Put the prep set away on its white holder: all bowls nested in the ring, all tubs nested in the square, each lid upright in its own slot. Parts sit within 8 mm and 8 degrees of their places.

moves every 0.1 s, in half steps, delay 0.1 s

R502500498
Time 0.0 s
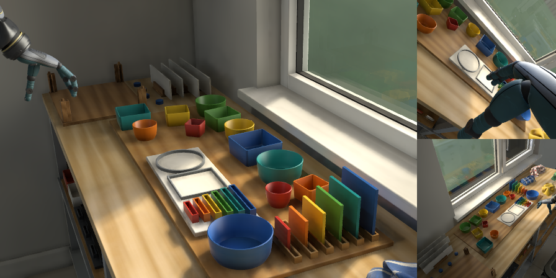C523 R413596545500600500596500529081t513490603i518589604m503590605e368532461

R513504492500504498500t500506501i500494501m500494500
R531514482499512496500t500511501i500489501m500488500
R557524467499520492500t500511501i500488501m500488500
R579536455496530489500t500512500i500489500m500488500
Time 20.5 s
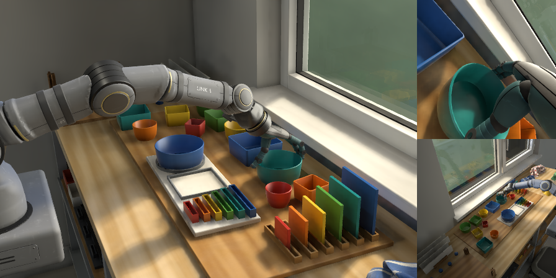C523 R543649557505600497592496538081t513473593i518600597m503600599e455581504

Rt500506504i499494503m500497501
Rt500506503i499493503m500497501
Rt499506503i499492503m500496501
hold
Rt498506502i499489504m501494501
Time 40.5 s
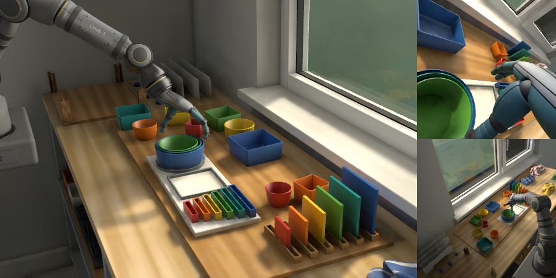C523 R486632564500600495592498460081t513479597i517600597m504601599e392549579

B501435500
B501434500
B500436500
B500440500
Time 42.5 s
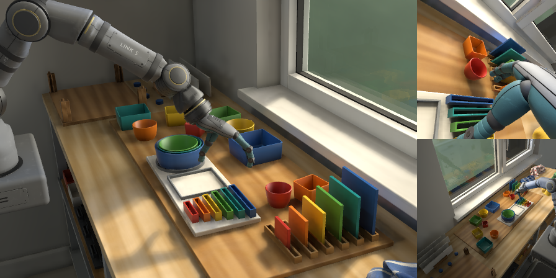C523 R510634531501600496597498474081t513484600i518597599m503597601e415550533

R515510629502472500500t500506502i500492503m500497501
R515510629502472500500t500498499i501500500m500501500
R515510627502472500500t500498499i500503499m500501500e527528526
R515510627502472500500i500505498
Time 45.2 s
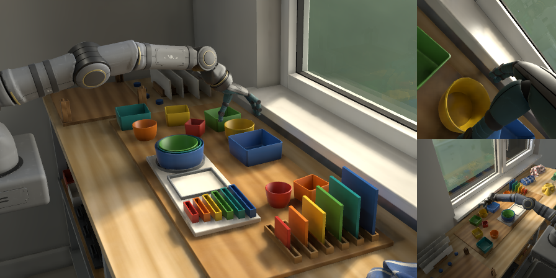C523 R522642619502600501593498537081t513483600i518595600m503596602e432586564

R500530502
R500520500
hold
hold
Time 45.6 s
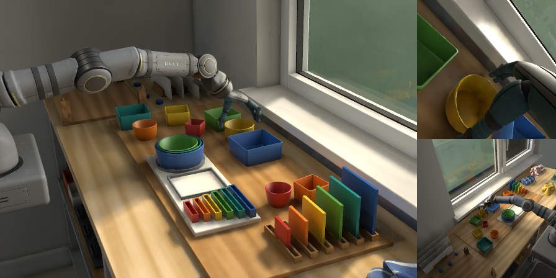C523 R522648620502600501593498537081t513483600i518595600m503596602e432589565

hold
Rt500502501i500498501m500497501
Rt500505503i500496503m500495503
Rm500495503
Rt500505503i500495503m500495502
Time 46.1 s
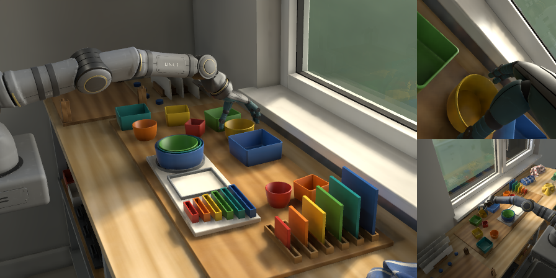C523 R521648620502600501593498537081t513485601i518594602m503593604e432589565

Rt500506502i500493503m500494501
Rt500506502i500493502m500495500
Rm500495500
Rt500498499i500499500m500499500
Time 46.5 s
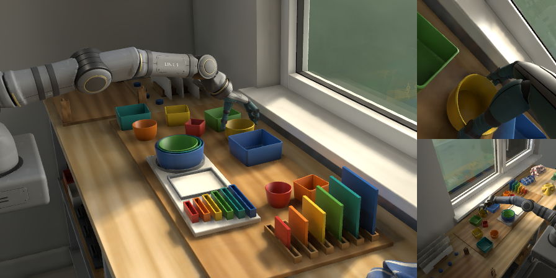C523 R521648620502600501593498537081t513490603i518587605m503587605e432589565

Rt500503501i500497501m500499501
Rt500509502i500494502m500497501
R502498498t500513503i500492502m500495500
R502484498m500496500
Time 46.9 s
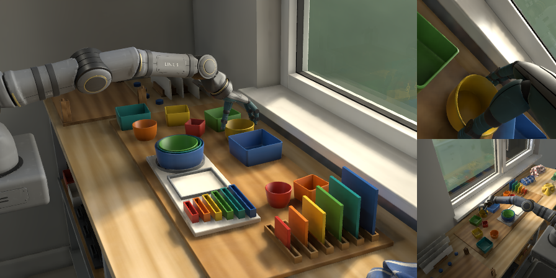C523 R521648620502600501593498537081t513491604i518586605m503586606e432589565

R499468496t500514503i499489501m500493500
R490444490500506500500
R477430476500514500500
R459426455500520500500i500492501e477384451
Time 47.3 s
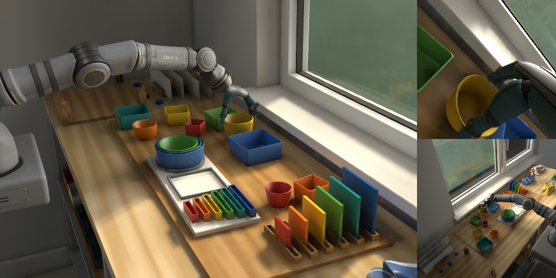C523 R521641619502600501593498535081t513491604i518584605m503585605e432585564

R441434435500524502500e461372444
R428450420500526502500e446376447
R421464413498528502500e433388457
R419474411498530502500
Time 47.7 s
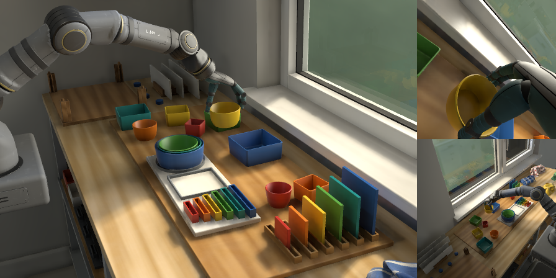C523 R510630607502600501598498521081t513491604i518584605m503584605e425563555

R421476411498530502500
R421478411498528502500
R421482411498528502500
R424490416498526502500
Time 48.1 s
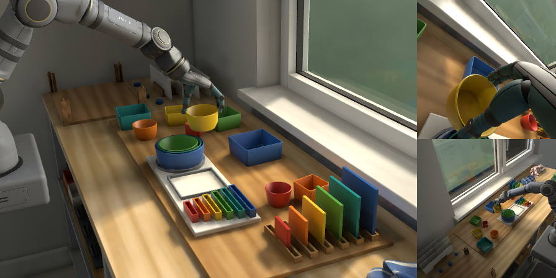C523 R495626591502600500600498502081t513491604i518584605m503584605e411546550

R431500423498524502500
R447514443500518502500
R467524461500512502500
R485520482
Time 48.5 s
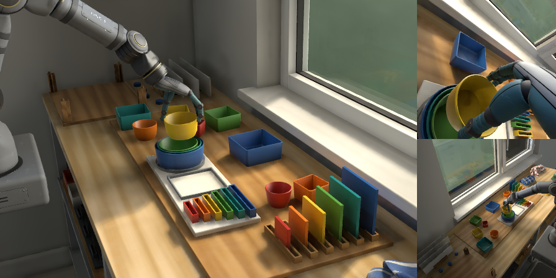C523 R482626578502600500599498488081t513491604i518584605m503584605e398538547

R495510493
hold
hold
hold
hold
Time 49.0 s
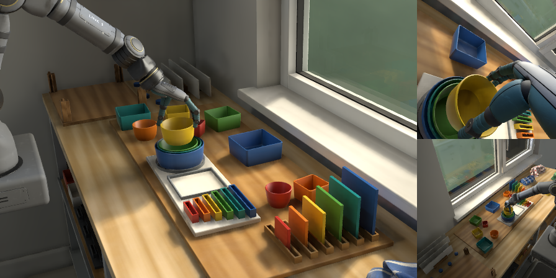C523 R481628577501600500599499487081t513491604i518584605m503584605e397538547

hold
R502500502
hold
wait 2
R500502500494500503500
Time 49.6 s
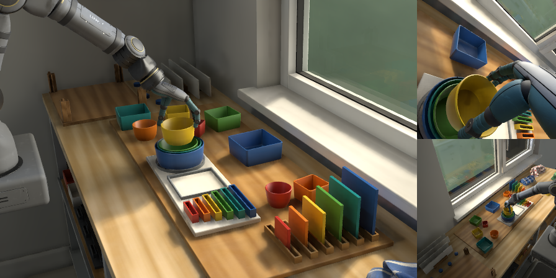C523 R481629577501600500599499487081t513491604i518584605m503584605e397538547

R500506500491500504500
R500516500
R500526500
R502534500
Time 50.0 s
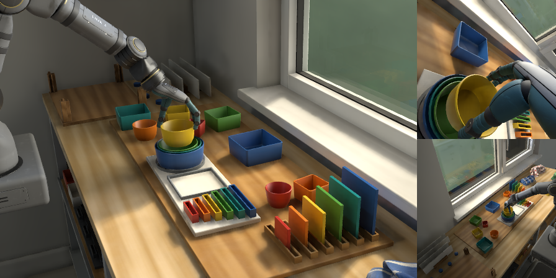C523 R481630577499600496599500487081t513491604i518584605m503584605e399539548

R502538500
R502538500
R502532500
R500520500
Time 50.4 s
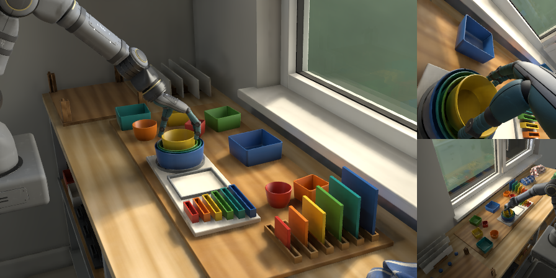C523 R481638577499600496599500487081t513491604i518584605m503584605e402540550

R500508500
hold
hold
R502500500500502500500t500511502i499494501m501496500
Rt500504501i500498500m500499500
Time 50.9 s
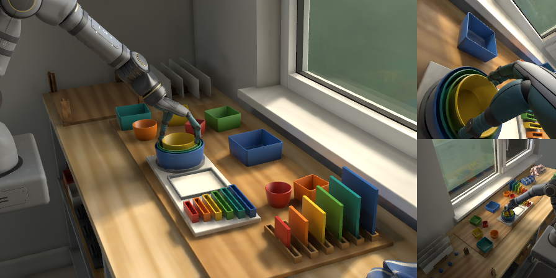C523 R481639577499600496599500487081t513491604i518584605m503585605e403541550

R502498500500502500500t500499500i500501500m500501500
R500496500t500499499i500501500m500501500
R497484505t500498499i500502500m500502500
R492472514t500497498i500502500m500503500
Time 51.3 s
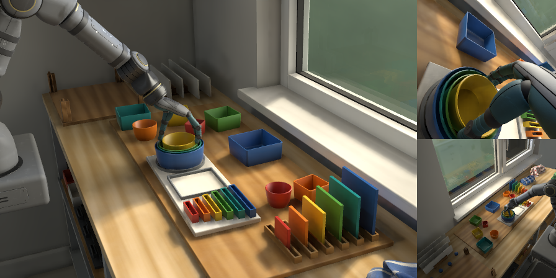C523 R481639577499600496599500486081t513490603i518586605m503586605e403541551

R477474539500490500500t500493497i500509497m500508498
R462484568502480500500t500496498i500507497
R449500589502472500500t500498499
R443508598504470499500e494500513
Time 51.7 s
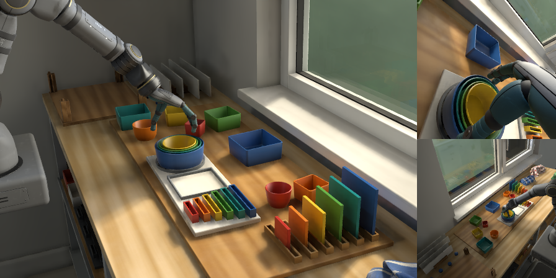C523 R477635586500600496600500494081t513484601i518593602m503593604e400540551

R441514600504468499500
R441516600504468501500
R443518600502468502500
R443518600502468500500
